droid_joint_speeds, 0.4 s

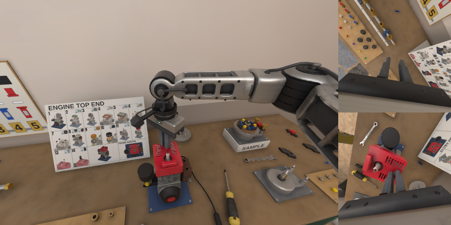R joints 97 23 -95 97 -84 87 -56, 431 -50 214, 0 -1 -100, 76 65 0, 8. L joints 97 84 -76 96 -100 99 -126, 415 512 316, 23 18 -96, 70 -72 3, 24. Torso joints 451. Base. Camera 128 -14 543, 82 -13 -55, -16 -99 0

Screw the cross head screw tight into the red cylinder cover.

[0.05, 0.00, -0.06, 0.00, 0.04, -0.04, 2.06, 1.00, 0.00, 0.00, 0.00, 0.00, 0.00, 0.00, 0.00, 0.79, -0.001, 0.000, 0.000, 0.000]
